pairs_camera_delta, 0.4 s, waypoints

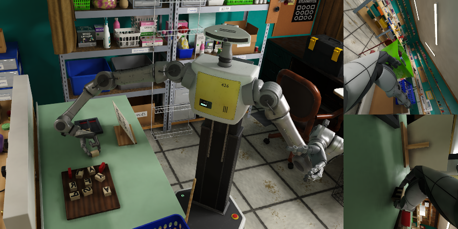R -432 209 1834, 40 91 -8, 81 -31 51, 24, tips 14 22 134, 16 77 136, 7 47 79, -11 44 71. L 453 162 1162, -91 5 -40, -32 -71 63, 104, tips 9 10 133, 25 -112 135, 6 -113 135, -11 -113 131. Base. Camera 1199, 6 -84 -53

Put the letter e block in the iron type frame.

R: position x=+0 y=-6 z=-3 grip=-16 thumb thumb_x=+1 thumb_y=+13 thumb_z=-3 index index_x=+2 index_y=-12 index_z=-3 middle middle_x=+0 middle_y=+0 middle_z=-5 ring ring_x=+0 ring_y=+0 ring_z=-5 | L: position x=+0 y=+0 z=+0 rotation rx=+0.0 ry=+0.0 rz=+0.0 | base forward=+0 left=+0 turn_left=+0.0
